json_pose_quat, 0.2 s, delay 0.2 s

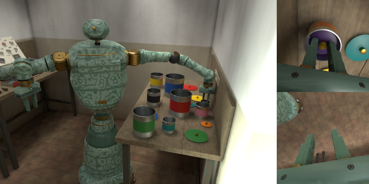R 384 -375 1066, 1 0 -100, 77 -64 0, 33. L 217 779 885, -1 1 -100, -58 -81 0, 19. Base. Camera 1383 -92 1537, -88 25 -39, 27 96 1
{"right": {"position": [0.384, -0.375, 1.066], "rotation": [0.000, 0.905, 0.426, 0.003], "gripper": 0.033}, "left": {"position": [0.217, 0.779, 0.885], "rotation": [0.004, -0.952, 0.306, 0.005], "gripper": 0.019}, "base": [0.000, 0.000, 0.000]}

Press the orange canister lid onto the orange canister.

{"right": {"position": [0.383, -0.375, 1.066]}, "left": {"position": [0.243, 0.764, 0.944], "rotation": [0.002, -0.952, 0.307, -0.001], "gripper": 0.038}}
